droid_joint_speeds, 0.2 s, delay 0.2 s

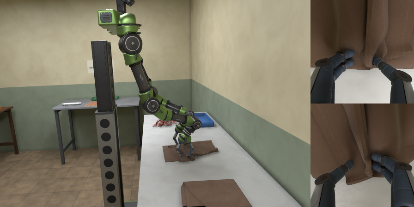R joints -15 10 58 10 -107 15, 407 -115 28, 0 0 -100, 100 0 0, 37, tips 0 -26 146, 12 28 146, -12 29 147. L joints -18 14 54 12 -106 17, 417 89 28, 0 0 -100, -100 0 0, 38, tips 0 30 145, 12 -25 147, -12 -25 147. Torso joints 832. Base. Camera 134 -1561 709, 6 98 -21, 100 -7 -4

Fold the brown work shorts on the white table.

[-0.05, -0.25, 0.61, -0.06, -0.11, 0.06, 0.63, 0.000, -0.011, 0.002, 0.000, 0.009, 0.000, 0.000, 0.000, 0.000, -0.04, -0.31, 0.70, -0.05, -0.11, 0.10, 0.63, 0.000, 0.007, -0.003, 0.000, -0.009, 0.000, 0.000, -0.008, 0.000, 0.000, 0.000, 0.000, 0.00]
